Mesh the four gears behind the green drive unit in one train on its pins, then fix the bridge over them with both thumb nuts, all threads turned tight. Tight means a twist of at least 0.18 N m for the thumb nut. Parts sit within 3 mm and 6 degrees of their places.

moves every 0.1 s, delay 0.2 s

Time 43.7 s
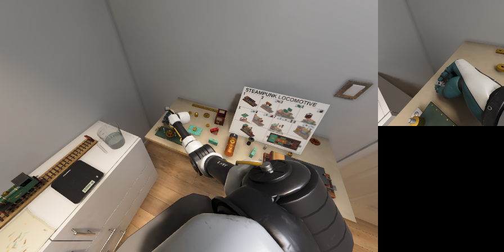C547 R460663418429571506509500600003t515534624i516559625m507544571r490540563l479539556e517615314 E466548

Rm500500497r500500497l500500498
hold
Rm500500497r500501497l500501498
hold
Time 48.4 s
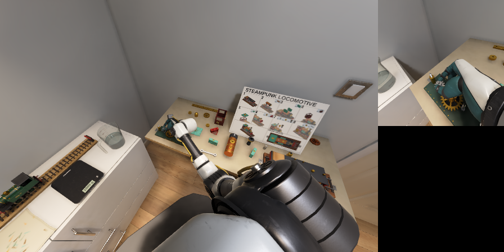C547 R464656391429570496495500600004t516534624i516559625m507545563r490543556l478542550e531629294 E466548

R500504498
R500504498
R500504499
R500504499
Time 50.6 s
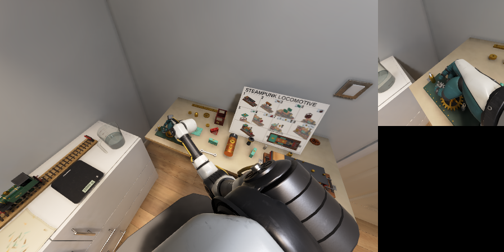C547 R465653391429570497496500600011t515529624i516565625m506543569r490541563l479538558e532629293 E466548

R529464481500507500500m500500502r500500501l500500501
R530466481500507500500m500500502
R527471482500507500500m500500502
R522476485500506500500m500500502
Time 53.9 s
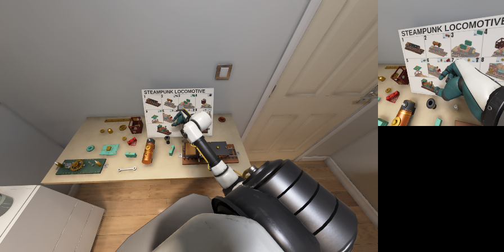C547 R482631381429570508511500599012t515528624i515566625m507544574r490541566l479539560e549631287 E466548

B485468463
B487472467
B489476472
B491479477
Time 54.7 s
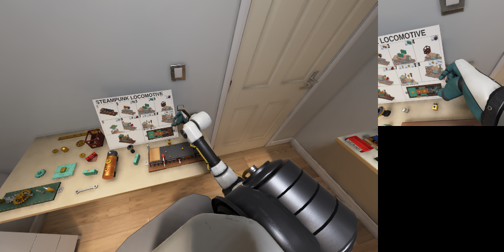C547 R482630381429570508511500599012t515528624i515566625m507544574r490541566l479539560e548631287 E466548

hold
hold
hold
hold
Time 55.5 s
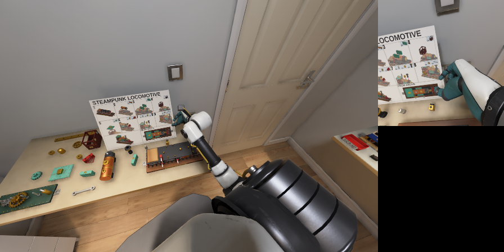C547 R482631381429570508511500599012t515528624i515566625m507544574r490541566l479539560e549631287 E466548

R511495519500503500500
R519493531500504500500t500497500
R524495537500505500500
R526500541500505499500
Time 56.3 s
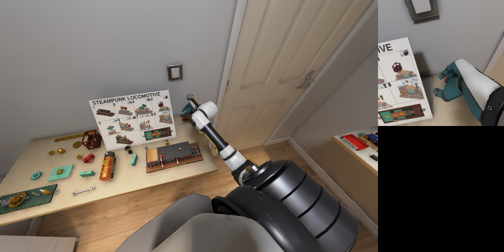C547 R497633404431571515521500598017t515525624i515568625m507544574r490541566l479539560e559622302 E466548

R520534532500505499500
R517534526500504499500
R512532520500503499500
R507527511
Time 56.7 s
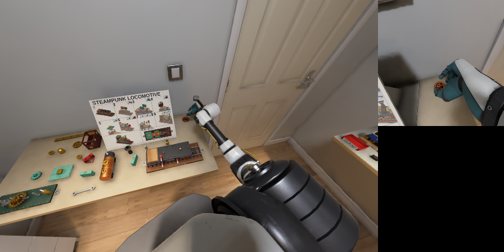C547 R505646417432571519527501596017t515525624i515568625m507544574r490541566l479539560e556620307 E466548

R502519503501501500500
R500510499
R500503498
hold
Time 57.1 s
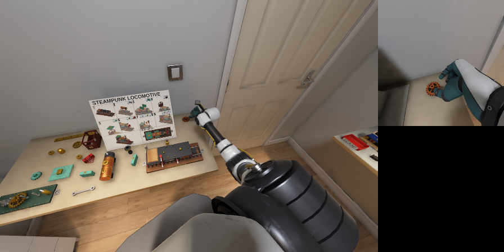C547 R507655420432571520528500596017t515525624i515568625m507544574r490541566l479539560e553620308 E466548

hold
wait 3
R493503500500501500500
R487509502500502500500
R483514503
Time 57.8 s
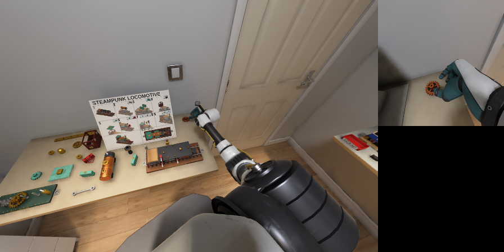C547 R507655420432571520528500596017t515525624i515568625m507544574r490541566l479539560e553621308 E466548

R483515503
R486512503
R489509502
R494504501
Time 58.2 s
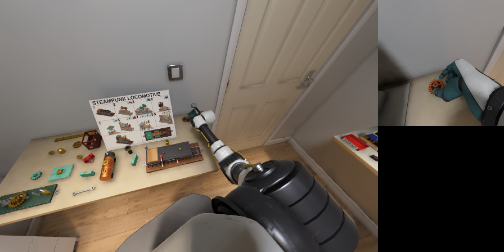C547 R501661422433571521530500595017t515525624i515568625m507544574r490541566l479539560e544621309 E466548

hold
hold
hold
hold
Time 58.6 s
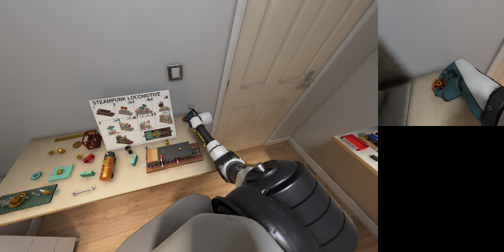C547 R499663423433571521530500595017t515525624i515568625m507544574r490541566l479539560e542621310 E466548

Rt500505500i500495500
R500498498
Ri500495500
Rt500504500i500494500
Ri501495500
Rt500503500i501494500
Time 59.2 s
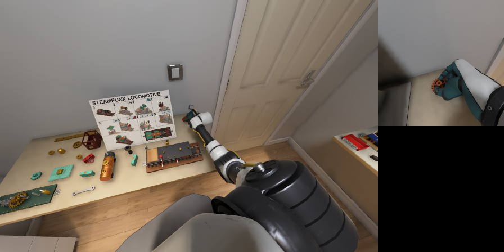C547 R499663422433571521530500595009t515529624i515563626m507544574r490541566l479539560e542621310 E466548

Rt500504500i501494500
Rt500499500i500498499
Rt501504499i501495498m500500499l500501499
Rt501509497i501491496m500500497r500500497l501500497
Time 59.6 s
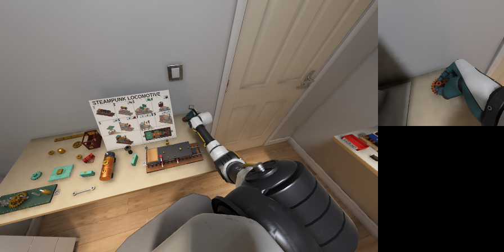C547 R499663422433571521530500595005t515532625i516559626m507544574r490541566l479539560e542621310 E466548

Rt501511497i501491497
Rt501511497i501491497m500500497r500500497l501501497
Rm500500497r500500497l501500497
Rm500500497
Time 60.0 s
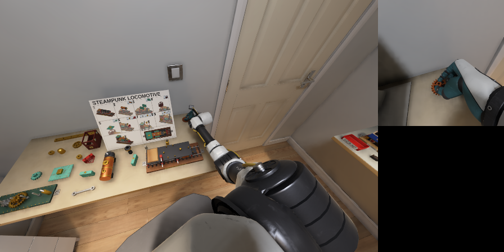C547 R499663422433571521530500595004t515532624i516557625m507544571r490540563l479539557e542621310 E466548

Rm500500497r500500497l500500498
hold
Rm500500497r499500497l500500498
hold
Rm500500497r500501498l500501498
hold
Rm500501498r500501499
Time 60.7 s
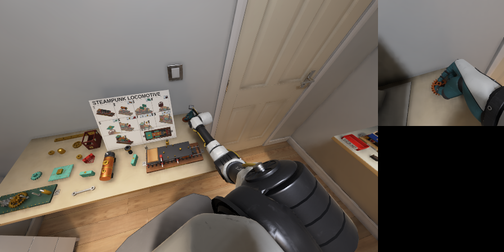C547 R499663422433571521530500595004t515532624i516557625m507544566r490540558l479539553e542621310 E466548

hold
Rm500501499r499501499l500501499
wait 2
R500494499r500501499l500501500
R500489499
R500478499
R499468497
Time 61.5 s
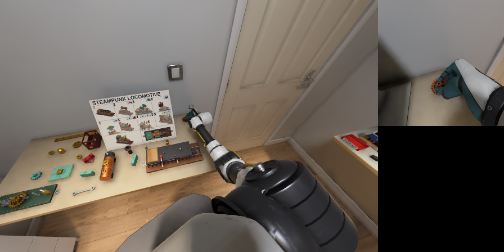C547 R499662422433571521530500595004t515532624i516558625m507546563r490542556l478542551e543621310 E466548

R499455494
R498447489
R495444479500499500500
R493448469500498500500
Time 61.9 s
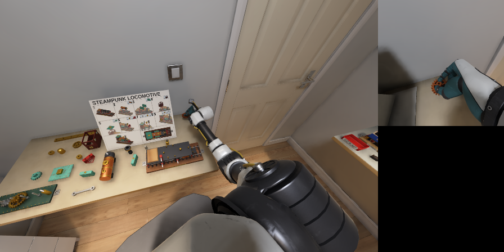C547 R499647421433571522530500595004t515532624i516558625m507546563r490543556l478542551e547621309 E466548

R491452461500497500500
R490454457
R489457456499497500500
R489460457499497500500
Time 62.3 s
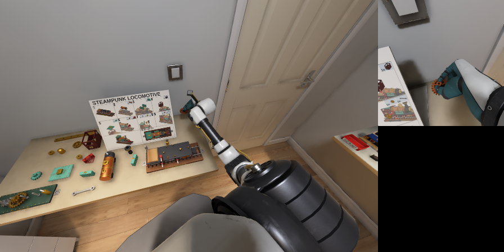C547 R496628408432571520528500596004t515532624i516558625m507546563r490543556l478542551e554622305 E466548

R491465464500497500500
R493473471
R495484483
hold
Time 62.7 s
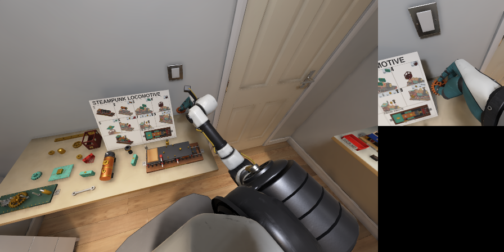C547 R493615394432571518526500597004t515532624i516558625m507546563r490543556l478542551e556623302 E466548

R498498499
R499498500
R499498499500499500500
hold
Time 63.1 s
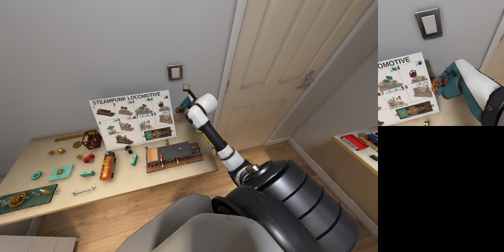C547 R492613392432571518525500597004t515532624i516558625m507546563r490543556l478542551e556623302 E466548

R499498499
hold
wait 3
R498498499
hold
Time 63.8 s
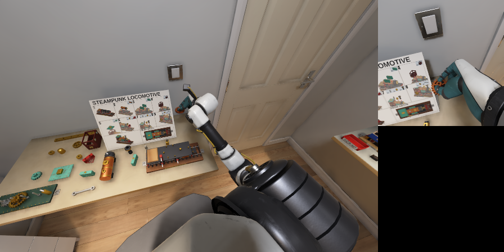C547 R492613392432571517525500597004t515532624i516558625m507546563r490543556l478542551e556623302 E466548

hold
hold
hold
B501503505
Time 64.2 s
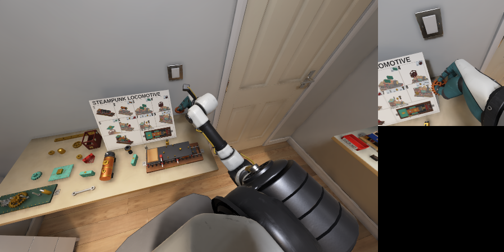C547 R492613392432571517525500597004t515532624i516558625m507546563r490543556l478542551e556623302 E466548

B503508515
R498499499 B505514527
B507520537
B509525546
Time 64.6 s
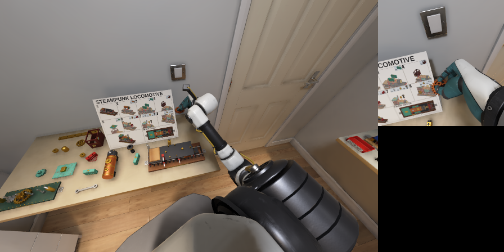C547 R491613392431571517524500597004t515532624i516558625m507546563r490543556l478542551e555623301 E466548

B511530555
B512534564
B512537570
B513540575
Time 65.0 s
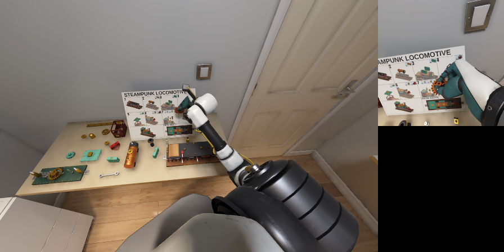C547 R491613392432571517524500597004t515532624i516558625m507546563r490543556l478542551e555624301 E466548

B513542578
B514544582
B514543581
B514543580
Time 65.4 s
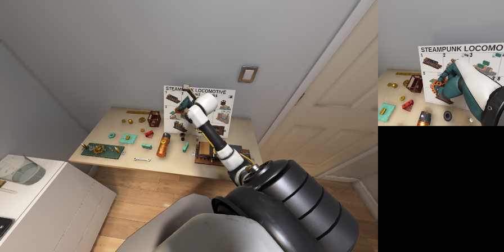C548 R491613392432571517524500597004t515532624i516558625m507546563r490543556l478542551e555623301 E466548

B513541577
B512540574
B512536568
B511533561
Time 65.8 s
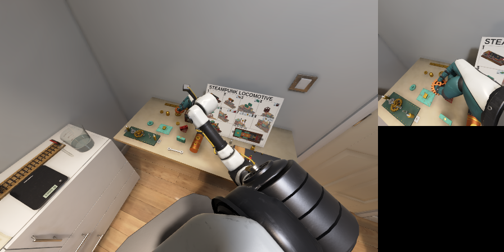C548 R492613392432571517525500597004t515532624i516558625m507546563r490543556l478542551e557623301 E466548

B510528552
B508523544
B506517534
B504512522
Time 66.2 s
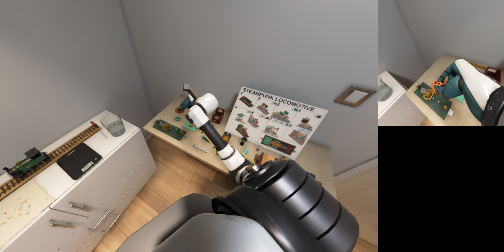C547 R492613392432571517525500597004t515532624i516558625m507546563r490543556l478542551e558623302 E466548

B502506511
hold
hold
hold
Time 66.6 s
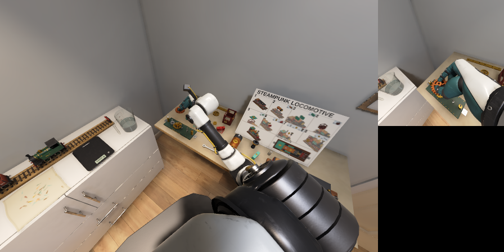C547 R492613392432571517525500597004t515532624i516558625m507546563r490543556l478542551e558623302 E466548

hold
R497497498
hold
hold
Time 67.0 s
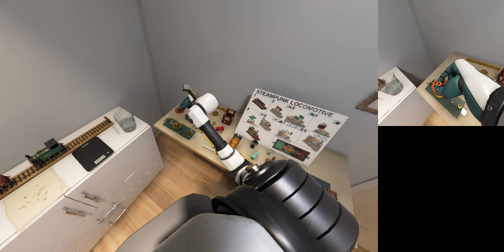C547 R492613392432571517525500597004t515532624i516558625m507546563r490543556l478542551e556623302 E466548

hold
R500509501500498500500
R500520504500496500500
R500533507500494500500i501492498
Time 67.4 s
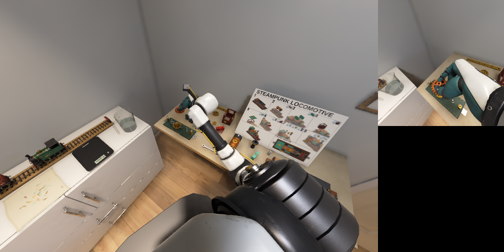C547 R492614392431571517524500597004t515532624i516558625m507546563r490543556l478542551e556623302 E466548

R500540509500493500500
R500546510500492500500
R500547510500492500500
R500543508500494501500
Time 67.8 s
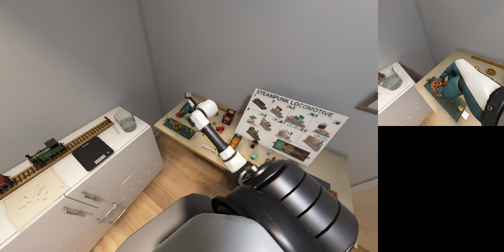C547 R492630396430571510515500599004t515533624i516558626m507545563r490543556l478542551e559624299 E466548

R500537506501496501500
R500528503501497500500
R500519500
R500508499
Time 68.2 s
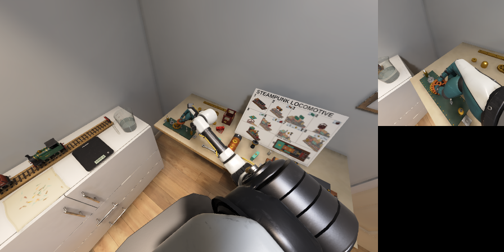C547 R492645398429570505507500600004t515533624i516558626m507545563r490543556l478542551e558625298 E466548

hold
R499498499500501500500
hold
hold
